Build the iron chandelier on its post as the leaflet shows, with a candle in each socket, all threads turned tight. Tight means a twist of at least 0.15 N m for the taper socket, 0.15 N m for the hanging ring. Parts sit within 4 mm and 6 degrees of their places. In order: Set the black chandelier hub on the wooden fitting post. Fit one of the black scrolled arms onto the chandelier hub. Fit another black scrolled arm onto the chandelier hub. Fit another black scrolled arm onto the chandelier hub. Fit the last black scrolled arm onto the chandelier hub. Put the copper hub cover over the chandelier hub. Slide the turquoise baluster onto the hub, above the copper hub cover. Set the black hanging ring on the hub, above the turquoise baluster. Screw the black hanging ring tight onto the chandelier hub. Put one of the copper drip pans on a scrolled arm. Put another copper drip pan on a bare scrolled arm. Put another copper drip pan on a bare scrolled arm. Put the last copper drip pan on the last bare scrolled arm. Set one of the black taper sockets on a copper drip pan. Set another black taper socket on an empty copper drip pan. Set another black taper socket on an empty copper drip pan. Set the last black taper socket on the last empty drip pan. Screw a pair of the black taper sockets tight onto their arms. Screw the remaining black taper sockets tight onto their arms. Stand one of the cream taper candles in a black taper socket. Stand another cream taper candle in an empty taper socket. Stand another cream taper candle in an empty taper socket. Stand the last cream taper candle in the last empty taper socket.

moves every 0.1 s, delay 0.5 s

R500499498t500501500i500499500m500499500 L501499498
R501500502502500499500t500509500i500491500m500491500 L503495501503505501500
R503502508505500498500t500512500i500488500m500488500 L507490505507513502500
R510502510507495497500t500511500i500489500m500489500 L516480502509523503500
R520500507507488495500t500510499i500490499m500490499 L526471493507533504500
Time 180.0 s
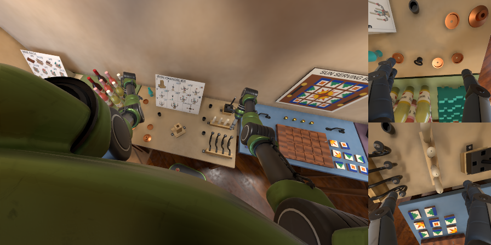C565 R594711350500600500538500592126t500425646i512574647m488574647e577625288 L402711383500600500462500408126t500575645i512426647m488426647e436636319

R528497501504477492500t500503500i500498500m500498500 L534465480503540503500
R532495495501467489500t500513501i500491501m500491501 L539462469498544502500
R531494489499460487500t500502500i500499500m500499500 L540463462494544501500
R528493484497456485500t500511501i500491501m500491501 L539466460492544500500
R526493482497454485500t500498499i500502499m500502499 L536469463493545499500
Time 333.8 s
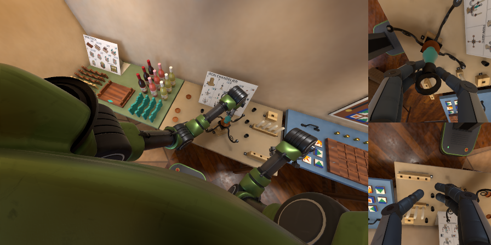C565 R627673280497600501402497518022t500480646i512519646m488519646e559656226 L580681349505599491571503570020t500520645i512482647m488483647e495641293

hold
L498499499500493500500m500499500
L498499499500480500500
L497500499500463500500
L498499499500447500500
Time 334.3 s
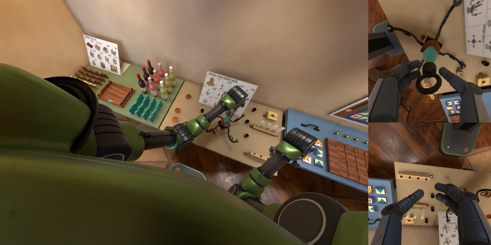C565 R627673280497600501402497518022t500480646i512519646m488519646e559656227 L580681349505599491571503570037t500528645i512473647m488474646e495641293

L498499499501436500500
L499498499501430500500
L499499499502428500500
L499498499502427500500
L498498500501432501500
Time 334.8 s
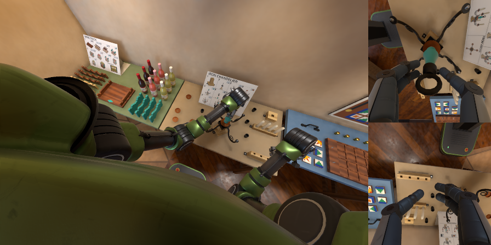C565 R627673280497600501402497518022t500480646i512519646m488519646e559656227 L580681349507599492544504590038t500528645i512473646m488473647e496641292

L498498499501441501500
L498498500501456501500
hold
L497498499500488501500
hold
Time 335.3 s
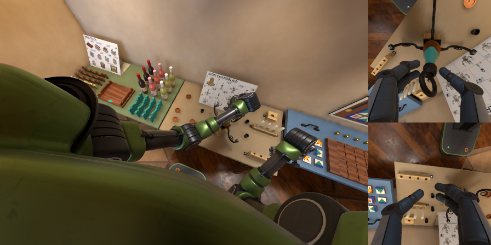C565 R627673280497600501402497518022t500480646i512519646m488519646e559656227 L580681349511599502449504586038t500528645i512473646m488473647e506635292

hold
hold
Lt500497500i500504500m500504500
Lt500496500i500505500m500505500
hold
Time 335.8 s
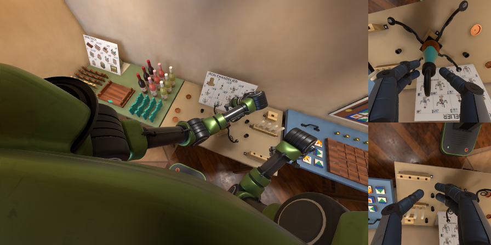C565 R627673280497600501402497518022t500480646i512519646m488519646e559656227 L579681349509599507420503560038t500528645i512473646m488473647e511629295

Lt500496500i500505500m500505500
Lt500496500i500505500m500505500
Lt500496500i500505500m500505500
Lt500496500i500505500m500505500
Lt500496500i500502500m500505500
Lt500500501m500501500
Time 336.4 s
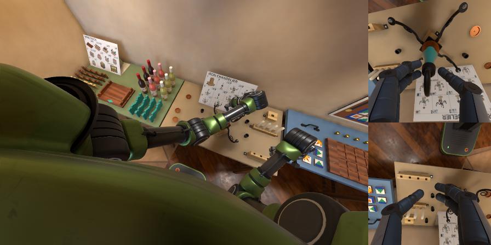C565 R627673280497600501402497518022t500480646i512519646m488519646e559656227 L579681349508599506420503559030t500524645i512477646m488478646e512629295

Lt500492497i500507497m500507497
Lt500483492i500514494m500514494
Lt500480491i500516494m500516494
L499499500500503500500i500516494m500516494
L499499499500514500500
L499499500500528499500
L499499500500546499500
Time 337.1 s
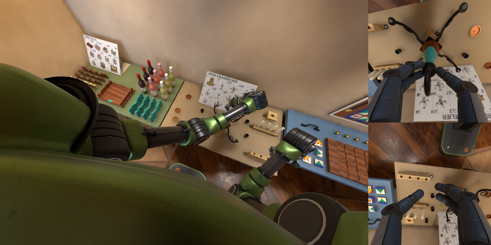C565 R627673280497600501402497518022t500480646i512519646m488519646e559656227 L579681349508599506420503559020t500519645i512482646m488483647e512629295

L499499500500559499500
L499499500500568500500t500480491i500517494m500517493
L499499500501571500500t500479490i500517493
L500499499501572499500
L499499499501571499500
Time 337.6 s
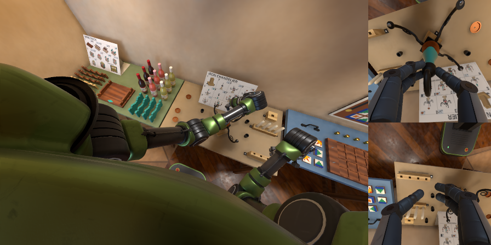C565 R627673280497600501402497518022t500480646i512519646m488519646e559656227 L579681349510599504432503573017t500518644i512484646m488484646e508633293

L499499499501564498500
L499499499501553498500
L499499499500534498500
L499499499500518499500
hold
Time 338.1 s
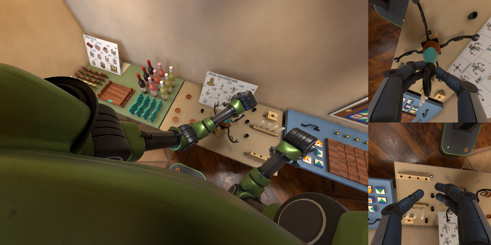C565 R627673280497600501402497518022t500480646i512519646m488519646e559656226 L580681348508599494521505598016t500518644i512484646m488484646e497640291

hold
hold
hold
Lt500489496i500508497m500509497
Lt500501500i500501500m500501500
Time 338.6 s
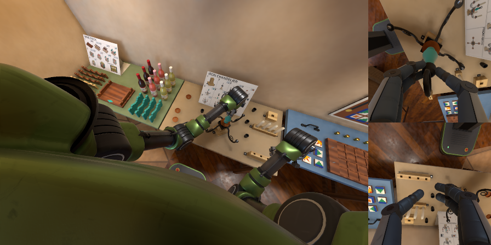C565 R627673280497600501402497518022t500480646i512519646m488519646e559656226 L580681349504600491571503571016t500518644i512484646m488484646e495641293

Lt500501500i500499500m500499500
Lt500502500i500497500m500497500
Lt500503500i500496500m500496500
Lt500508500i500490500m500489500
Lt500519500i500481500m500482500
Lt500516500m500483500
Lt500511501i500488500m500488500
hold
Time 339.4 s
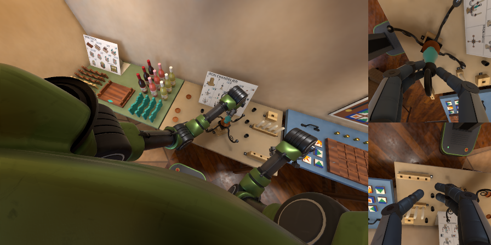C565 R627673280497600501402497518022t500480646i512519646m488519646e559656226 L580681349504599491572503570022t500521645i512482646m488482646e495641293

hold
L498499499
L499498497503496499500
L501497495508487497500
L504496491516475496500
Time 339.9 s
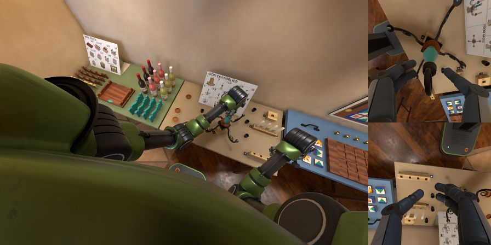C565 R627673280497600501402497518022t500480646i512519646m488519646e559656227 L580681349504599491572503570058t500539645i512464646m488464647e495641293

L507495487524463494500
L509493486530454493500
L511492487534450492500
L511491489533453492500
L509492491528463493500
L506495490520474495500
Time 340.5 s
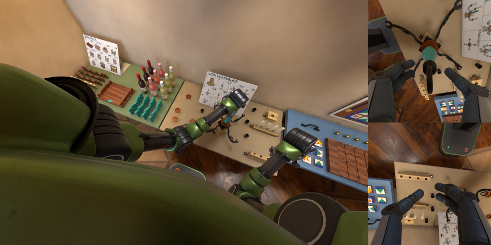C565 R627673280497600501402497518022t500480646i512519646m488519646e559656226 L581680347508600502558494581060t500539646i512463646m488463647e493644287

L505497485511485497500
L503498480505492499500
L499499477502495500500
L493499478500496500500
L488499480500497500500
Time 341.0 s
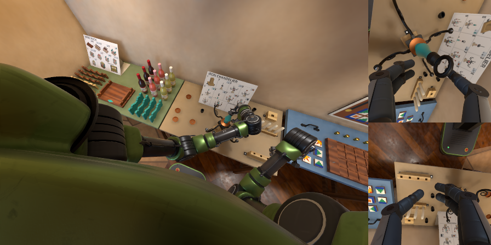C565 R627673281497600501402497518022t500480646i512519646m488519646e559656227 L585678344502589545500455589060t500539646i512463646m488462647e501641279

L482500486500497500500
L478500492500497500500
L477499500500497500500
L478500508500497500500t500499499
L483499515500496500500
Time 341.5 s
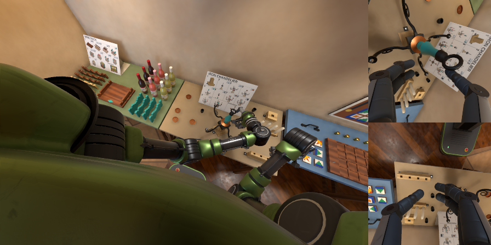C565 R627673281497600501402497518022t500480646i512519646m488519646e559656227 L585677337498586551489449585060t500540646i512463646m488462647e503641275

L488500520t500501500
L496499521500496500500
L504500521
L511499519500497500500t500503500
L516499514500497500500
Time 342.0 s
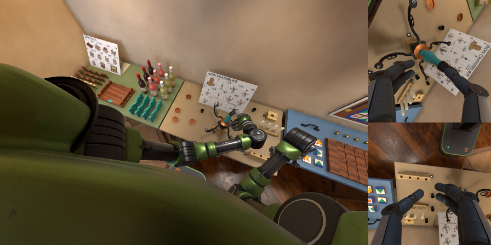C565 R627673281497600501402497518022t500480646i512519646m488519646e559656227 L578677336496586551486449585058t500537645i512463646m488462647e497644275

L520499508500497500500t500503500
L522499501500497500500
L521499493500497500500
L518499486500497500500
L512499481t500498500
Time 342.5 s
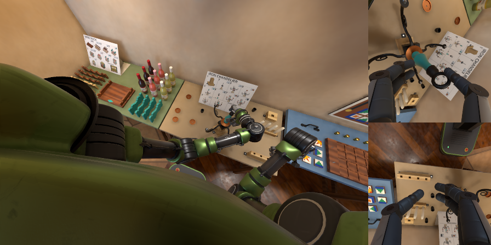C565 R627673281497600501402497518022t500480646i512519646m488519646e559656227 L578678344493586551482449584059t500538645i512463646m488462647e503641278

L505499477500498500500
L497499477500497500500t500496500
L489499479500497500500t500496501
L483499484500497500500
L479499490500497500500t500497500
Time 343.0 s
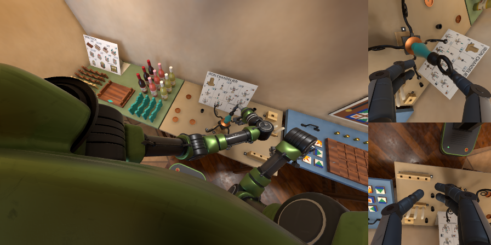C565 R627673280497600501402497518022t500480646i512519646m488519646e559656227 L586678343490586550478449583063t500542645i512463646m488462647e512634279

L477499498500496500500t500498500
L478500505500496500500t500499500
L481500513t500501500
L486500518500497500500
L493499521500497500500t500503500
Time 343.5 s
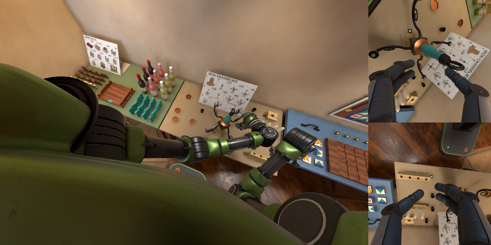C565 R627673281497600501402497518022t500480646i512519646m488519646e559656227 L584678335489586550475449582059t500538646i512463646m488462647e509637276

L500500522500497500500t500504500
L508499520500497500500t500504500
L515499517500497499500t500504500
L519499510500497499500
L522499504500497500500
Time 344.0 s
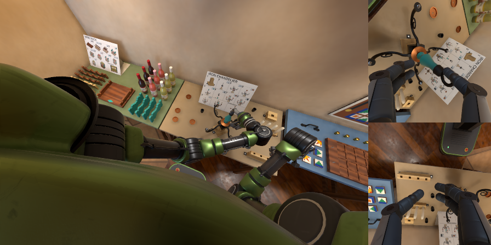C565 R627673281497600501402497518022t500480646i512519646m488519646e559656227 L578678339486586550472449581056t500536646i512463646m488462647e506639278

L521499496500497500500
L519498488500497500500
L513499482500497500500t500498500
L507499478500497500500
L499499477t500497500
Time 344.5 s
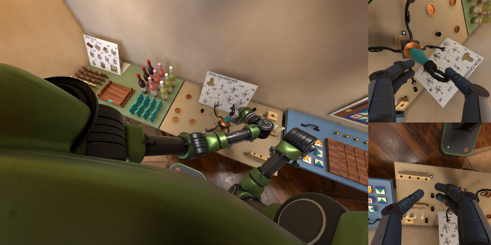C565 R627673281497600501402497518022t500480646i512519646m488519646e559656227 L582678345484586549468449580061t500541646i512463646m488462647e515631281

L492499478500497500500t500496499
L485499482500497499500
L480499488500497500500t500496499
L477500496500497500500t500498500
L477500503500496500500
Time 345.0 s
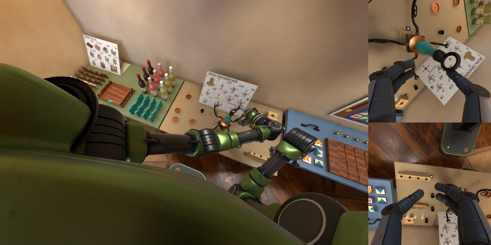C565 R627673280497600501402497518022t500480646i512519646m488519646e558656227 L589678340482586548465449578062t500542646i512463646m488462647e521625280

L479500510500496500500t500501501
L484499517500496500500t500502501
L490499521500497500500t500503501
L498499523500497500500t500504501
L500499519t500505501
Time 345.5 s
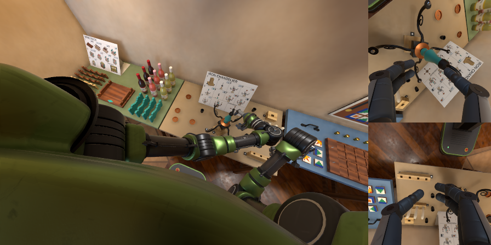C565 R627673281497600501402497518022t500480646i512519646m488519646e559656227 L583678335480586547462449577056t500536645i512463646m488462647e515631278

L498499512t500506500
L494499507
L490500503t500505500
L491500502497497496500
L496501505491491489500t500499500
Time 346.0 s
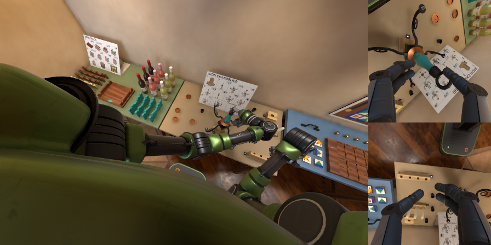C565 R627673281497600501402497518022t500480646i512519646m488519646e559656227 L579678342478586546458449575056t500535645i512463646m488462647e515630282

L502503508484484482500t500498500
L505505511478478475500
L504506511475476473500t500498500
L502505511476476474500
L500503507481482480500
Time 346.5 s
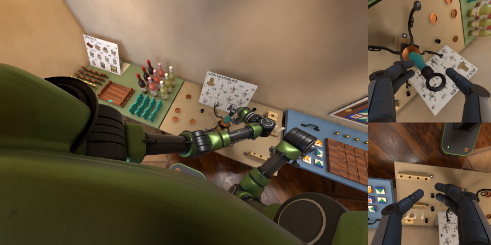C565 R627673281497600501402497518022t500480646i512519646m488519646e559656227 L576678344479587544455451575062t500542646i512463646m488462647e513632283

L499501504489489488500
L499499500
hold
hold
hold
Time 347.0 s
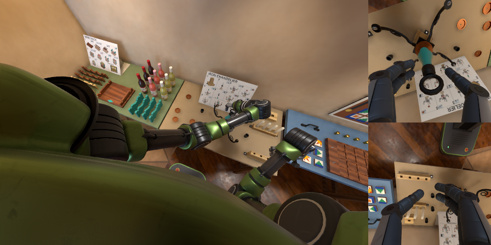C565 R627673281497600501402497518022t500480646i512519646m488519646e559656227 L579681348502599513424493565060t500539646i512463646m488462647e512629293

hold
hold
hold
hold
hold
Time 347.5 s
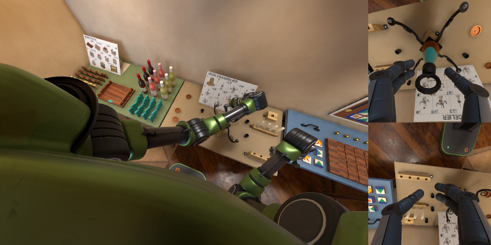C565 R627673280497600501402497518022t500480646i512519646m488519646e559656227 L579681348508599507420503560060t500539646i512463646m488462647e512629295

Lt500496500i500504500m500504500
Lt500495500i500505500m500505500
Lt500495500
Lt500495500i500505500m500505500
Lt500495500i500505500m500505500
Lt500495500m500505500
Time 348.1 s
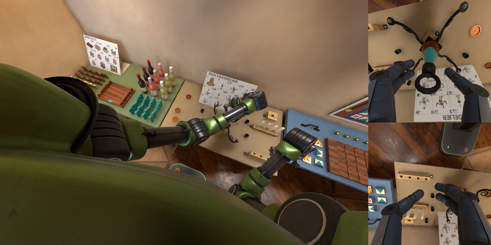C565 R627673280497600501402497518022t500480646i512519646m488519646e559656227 L579681348508599507420503560059t500539646i512463646m488462647e512629295

Lt500495500i500504500m500505500
Lt500495500i500504500m500505500
Lt500495500i500504500m500505500
Lt500494500i500504500m500505500
Lt500494500i500504500m500505500
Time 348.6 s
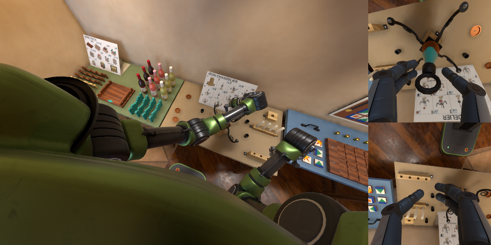C565 R627673280497600501402497518022t500480646i512519646m488519646e559656227 L579681348508599507420503560045t500532646i512470646m488469647e512629295

Lt500494500i500504500m500505500
Lt500494500i500504500m500505500
Lt500494500i500504500m500505500
Lt500500499i500504501m500505500
Li500504500m500501500
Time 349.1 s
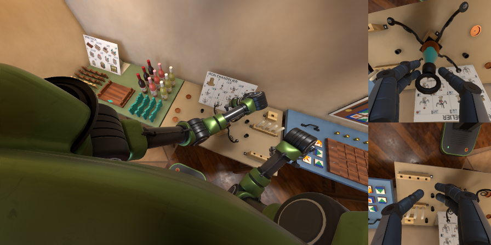C565 R627673280497600501402497518022t500480646i512519646m488519646e559656227 L579681348508599507420503560031t500524646i512475646m488476647e512629295

Lt500501499i500504500
Li500505500
Li500505500
Lt500496499i500503499m500504499
Lt500486495i500509496m500511496
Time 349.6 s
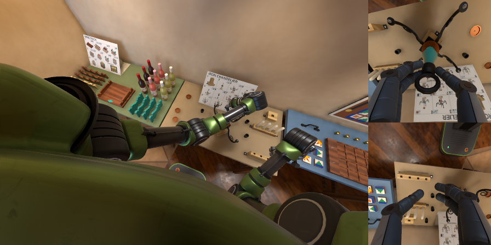C565 R627673280497600501402497518022t500480646i512519646m488519646e559656227 L579681348508599507420503560022t500520646i512480647m488481647e512629295

Lt500478490i500516493m500517493
L498499500500502500500t500477489i500518492m500518492
L498499500500511500500m500519493
L498499500500523500500
L499499500500537499500t500479491
L499499501500548499500
L498499500500555500500
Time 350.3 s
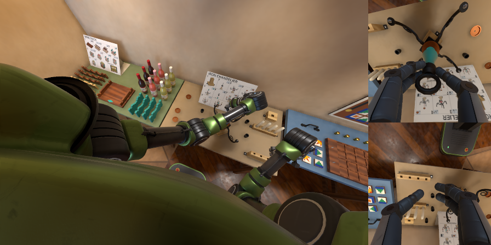C565 R627673280497600501402497518022t500480646i512519646m488519646e559656227 L579681348508599506420503560017t500518644i512484646m488483646e511629295

L498499500500558500500
L498499500501559500500
L498500500501559499500
L498500500501559499500
L499499500500558499500
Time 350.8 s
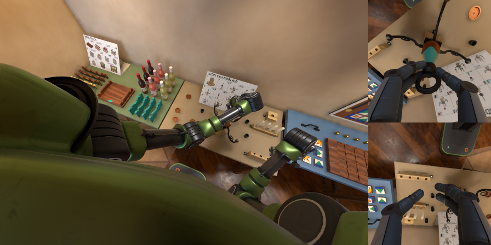C565 R627673280497600501402497518022t500480646i512519646m488519646e559656226 L579681349511599501459504591016t500518644i512485646m488485646e505636292

L499499500500552499500
L499499500500543499500
L498499500500528499500
hold
L498499500500506499500
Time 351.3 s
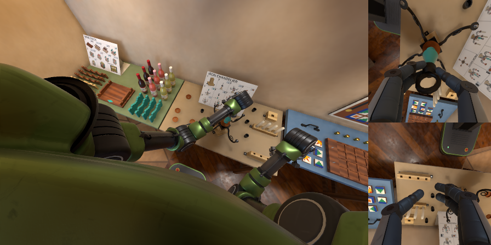C565 R627673280497600501402497518022t500480646i512519646m488519646e559656226 L579681349507599493539504592016t500518644i512485646m488485646e496641291

hold
hold
hold
Lt500489496i500509497m500509497
Lt500500499i500501500m500501500
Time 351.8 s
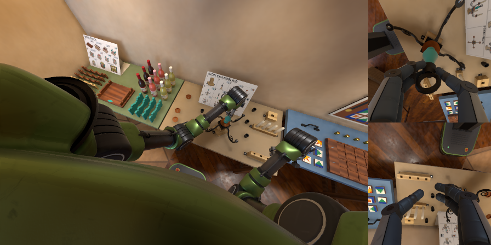C565 R627673280497600501402497518022t500480646i512519646m488519646e559656227 L580681349505599491571503570016t500518644i512485646m488485646e494641293

Lt500502500i500499500m500499500
Lt500503500i500497500m500497500
Lt500503500i500496499m500496499
Lt500507501i500491500m500490500
Lt500508501m500489500
Lt500505501i500493501m500492500
Lm500497500
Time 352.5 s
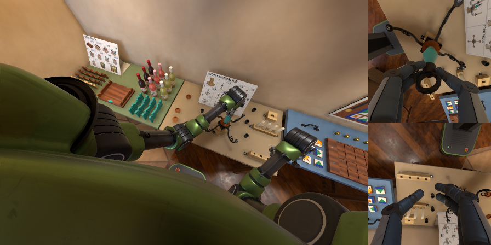C565 R627673281497600501402497518022t500480646i512519646m488519646e559656227 L580681349505599491571503570020t500520644i512483646m488483647e494641294

hold
L498499499500494500500m500501500
L498500499500484500500
L498500498500472500500
L498500498500460500500
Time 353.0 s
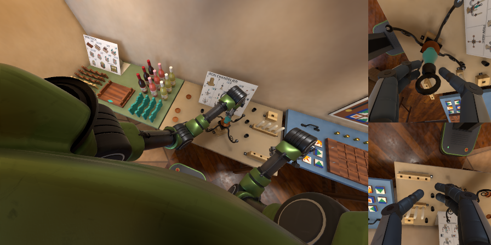C565 R627673280497600501402497518022t500480646i512519646m488519646e559656227 L580681349505599490572503570037t500528645i512475646m488472647e494641293

L498499498500452500500
L498499499501447500500
L499499499501449500500
L499499499501455500500
L499499499501467500500
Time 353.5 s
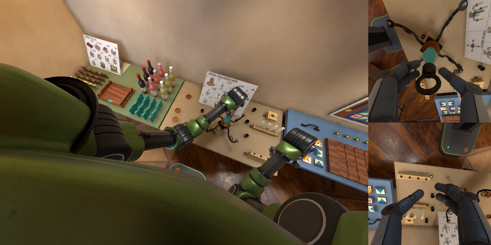C565 R627673280497600501402497518022t500480646i512519646m488519646e559656227 L579682349507599491556504583037t500528645i512474647m488473647e495642292

L499499500501480500500
hold
hold
hold
hold
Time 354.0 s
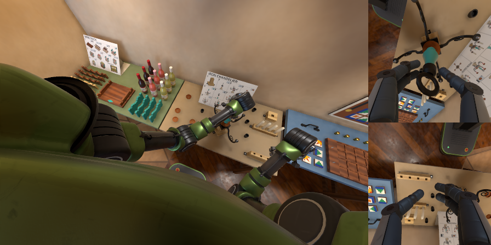C565 R627673280497600501402497518022t500480646i512519646m488519646e559656227 L579682349511599497492504600037t500528645i512474647m488473647e500639291

Lt500497500i500504500m500504500
Lt500496500i500505500m500505500
hold
Lt500496500i500505500m500505500
Lt500496500i500505500m500505500
